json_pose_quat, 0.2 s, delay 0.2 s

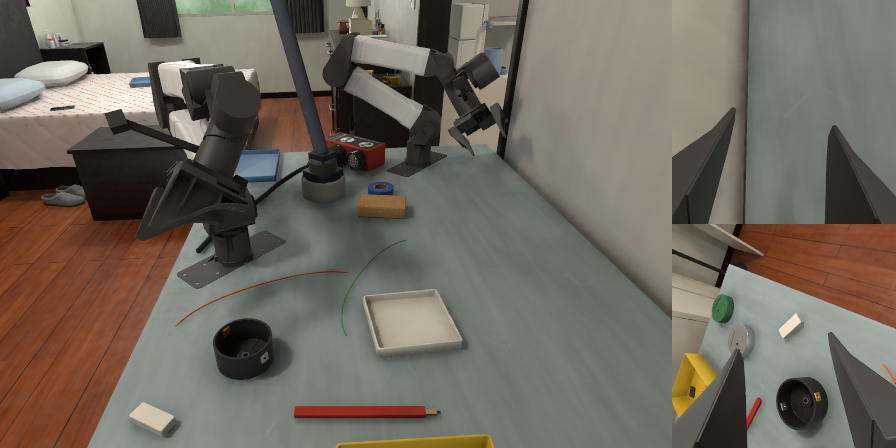R 167 -478 177, 33 -74 -58, -84 5 -54, 65. L 263 250 112, 73 -32 -61, -68 -44 -58, 71. Camera 669 -680 441, -60 64 -48, 74 67 -3
{"right": {"position": [0.167, -0.478, 0.177], "rotation": [0.099, 0.526, -0.718, 0.445], "gripper": 0.065}, "left": {"position": [0.263, 0.250, 0.112], "rotation": [0.089, -0.729, 0.521, -0.435], "gripper": 0.071}}

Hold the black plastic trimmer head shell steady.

{"right": {"position": [0.193, -0.492, 0.162], "rotation": [-0.001, 0.488, -0.810, 0.325], "gripper": 0.051}, "left": {"position": [0.264, 0.209, 0.130], "rotation": [0.076, -0.592, 0.677, -0.430], "gripper": 0.063}}
